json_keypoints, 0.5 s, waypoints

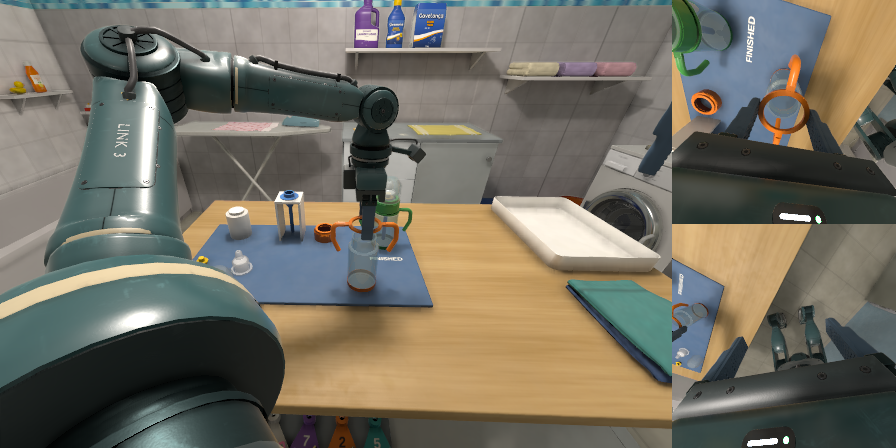R 416 -3 368, 0 0 -100, 0 -100 0, 110. L 427 366 165, 0 0 -100, -68 -73 0, 65. Base. Head 49 31. Camera 89 68 432, 57 64 -51, 75 -66 0
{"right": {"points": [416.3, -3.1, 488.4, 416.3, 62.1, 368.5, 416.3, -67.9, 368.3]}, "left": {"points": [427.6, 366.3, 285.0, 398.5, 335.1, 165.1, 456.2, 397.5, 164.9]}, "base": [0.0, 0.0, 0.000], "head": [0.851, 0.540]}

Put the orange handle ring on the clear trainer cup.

{"right": {"points": [416.5, -3.4, 488.5, 416.6, 61.8, 368.6, 416.5, -68.2, 368.4]}, "left": {"points": [427.3, 366.2, 269.2, 400.4, 337.0, 149.2, 454.0, 395.1, 149.1]}}
